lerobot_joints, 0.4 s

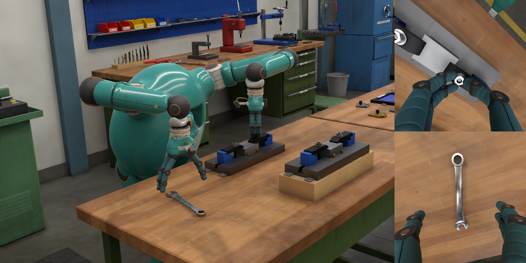R joints 128 90 -103 92 107 -82 130, 524 -398 76, -1 -1 -100, -26 -97 1, 126, tips 0 -75 145, 12 74 147, -12 74 147. L joints 122 60 -76 116 -76 89 -153, 428 89 92, 0 1 -100, -56 83 1, 9, tips 0 13 145, 12 -14 146, -12 -11 146. Torso joints 384. Base. Camera 1601 -1388 665, -68 67 -28, 71 70 -5
{"right_j1.pos": 127.5, "right_j2.pos": 89.8, "right_j3.pos": -103.0, "right_j4.pos": 92.1, "right_j5.pos": 107.5, "right_j6.pos": -82.4, "right_j7.pos": 130.3, "right_grip.pos": 100, "right_thumb_x.pos": 0.0, "right_thumb_y.pos": -75.4, "right_thumb_z.pos": 145.3, "right_index_x.pos": 11.5, "right_index_y.pos": 73.8, "right_index_z.pos": 146.5, "right_middle_x.pos": -11.5, "right_middle_y.pos": 73.7, "right_middle_z.pos": 146.5, "left_j1.pos": 121.9, "left_j2.pos": 59.6, "left_j3.pos": -76.4, "left_j4.pos": 115.8, "left_j5.pos": -75.5, "left_j6.pos": 89.1, "left_j7.pos": -152.6, "left_grip.pos": 7, "left_thumb_x.pos": 0.0, "left_thumb_y.pos": 13.4, "left_thumb_z.pos": 144.9, "left_index_x.pos": 11.5, "left_index_y.pos": -13.6, "left_index_z.pos": 146.1, "left_middle_x.pos": -11.5, "left_middle_y.pos": -10.9, "left_middle_z.pos": 145.6, "t1.pos": 383.7, "forward.pos": 0.0, "left.pos": 0.0, "turn_left.pos": 0.0}

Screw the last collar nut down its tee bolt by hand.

{"right_j1.pos": 124.6, "right_j2.pos": 89.4, "right_j3.pos": -103.4, "right_j4.pos": 92.8, "right_j5.pos": 106.5, "right_j6.pos": -79.0, "right_j7.pos": 130.5, "right_grip.pos": 82, "right_thumb_x.pos": 0.0, "right_thumb_y.pos": -60.1, "right_thumb_z.pos": 145.7, "right_index_x.pos": 11.5, "right_index_y.pos": 58.0, "right_index_z.pos": 147.0, "right_middle_x.pos": -11.5, "right_middle_y.pos": 58.0, "right_middle_z.pos": 146.9, "left_j1.pos": 122.1, "left_j2.pos": 59.4, "left_j3.pos": -76.3, "left_j4.pos": 115.6, "left_j5.pos": -75.2, "left_j6.pos": 89.2, "left_j7.pos": -152.5, "left_grip.pos": 9, "left_thumb_x.pos": 0.0, "left_thumb_y.pos": 16.0, "left_thumb_z.pos": 145.0, "left_index_x.pos": 11.5, "left_index_y.pos": -15.7, "left_index_z.pos": 146.1, "left_middle_x.pos": -11.5, "left_middle_y.pos": -12.9, "left_middle_z.pos": 145.6, "t1.pos": 383.7, "forward.pos": 0.0, "left.pos": 0.0, "turn_left.pos": 0.0}
